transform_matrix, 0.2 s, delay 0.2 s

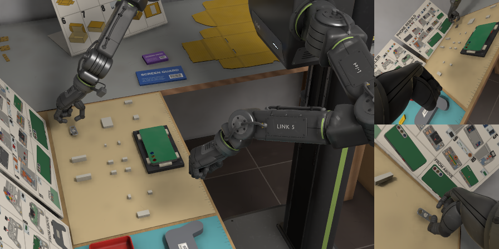R 657 -160 36, 0 0 -100, 100 1 0, 10, tips 14 23 90, 14 56 91, 5 36 62, -8 34 55, -18 33 50. L 397 272 126, 0 0 -100, -92 39 0, 0, tips 18 -37 67, 14 -41 105, 5 -37 63, -9 -33 56, -19 -32 50. Base. Camera 749 1248 1084, -24 -75 -61, -95 31 0
right matrix: -0.006 1.000 0.001 0.657 1.000 0.006 -0.004 -0.160 -0.004 0.001 -1.000 0.036; gripper: 0.010; thumb: 0.014 0.023 0.090; index: 0.014 0.056 0.091; middle: 0.005 0.036 0.062; ring: -0.008 0.034 0.055; little: -0.018 0.033 0.050
left matrix: -0.387 -0.922 0.000 0.397 -0.922 0.387 -0.005 0.272 0.004 -0.002 -1.000 0.126; gripper: 0.000; thumb: 0.018 -0.037 0.067; index: 0.014 -0.041 0.105; middle: 0.005 -0.037 0.063; ring: -0.009 -0.033 0.056; little: -0.019 -0.032 0.050
base: 0.000 0.000 0.000

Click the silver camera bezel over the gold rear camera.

right matrix: -0.007 1.000 0.001 0.655 1.000 0.007 -0.004 -0.150 -0.004 0.001 -1.000 0.015; little: -0.018 0.033 0.049
left matrix: -0.386 -0.922 0.000 0.396 -0.922 0.386 -0.004 0.272 0.004 -0.002 -1.000 0.126; index: 0.014 -0.040 0.105; middle: 0.005 -0.036 0.063
